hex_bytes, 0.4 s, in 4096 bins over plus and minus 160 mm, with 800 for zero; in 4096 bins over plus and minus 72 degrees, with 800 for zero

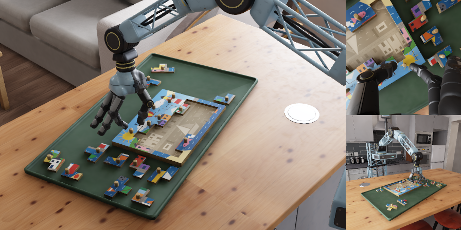R -158 1088 1493, 6 98 -20, -89 -4 -45, 31, tips 0 -28 176, 30 116 165, 0 26 178, -30 119 162. Base. Camera 1160, -1 58 81, 100 3 0

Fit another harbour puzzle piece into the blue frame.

91BCEB8678627AA54CCB4800800800800800800800800800800800800800800800
